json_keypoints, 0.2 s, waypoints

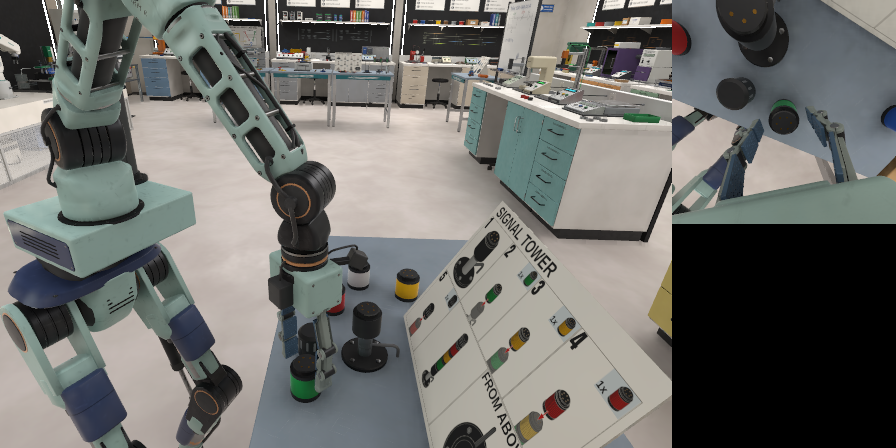R 513 -21 63, 0 0 -100, 93 -37 0, 76. Base. Camera 772 -422 524, -42 80 -43, 88 48 3
{"arm": {"points": [513.0, -20.9, 183.2, 468.7, -3.0, 63.1, 557.7, -38.7, 63.3]}, "base": [0.0, 0.0, 0.000]}

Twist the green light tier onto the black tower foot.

{"arm": {"points": [511.8, -21.2, 150.2, 473.1, -4.5, 29.9, 552.6, -37.3, 30.5]}, "base": [-0.5, 0.0, 0.000]}
